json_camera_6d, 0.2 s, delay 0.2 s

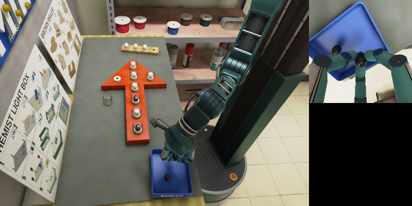R 68 176 733, -6 64 76, 88 -33 35, 15, tips 0 -15 152, 14 8 152, -14 8 152. Base. Camera 751, 6 -65 -76
{"arm": {"position": [0.068, 0.176, 0.733], "rotation": [-0.474, -0.691, 0.546, 0.878, -0.328, 0.347], "gripper": 0.015, "thumb": [0.000, -0.015, 0.152], "index": [0.014, 0.008, 0.152], "middle": [-0.014, 0.008, 0.152]}, "base": [0.000, 0.000, 0.000]}

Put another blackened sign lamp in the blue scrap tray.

{"arm": {"position": [0.067, 0.208, 0.765], "rotation": [-0.476, -0.685, 0.552, 0.877, -0.326, 0.353], "gripper": 0.002, "thumb": [0.000, -0.014, 0.151], "index": [0.012, 0.007, 0.150], "middle": [-0.012, 0.006, 0.150]}, "base": [0.000, 0.000, 0.000]}
